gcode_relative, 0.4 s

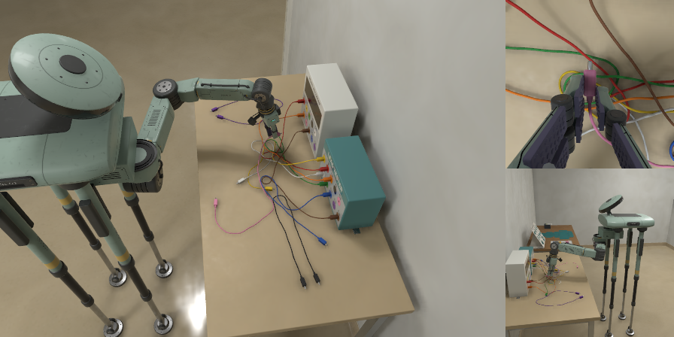R 717 271 85, 23 6 -97, 29 -96 1, 12. Base. Camera 474 -804 1175, 9 63 -77, 99 -14 0

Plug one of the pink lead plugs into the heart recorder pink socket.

G91 G1 X68.0 Y69.9 Z-13.3 A-0.1 B-0.1 C-13.2 S0.2
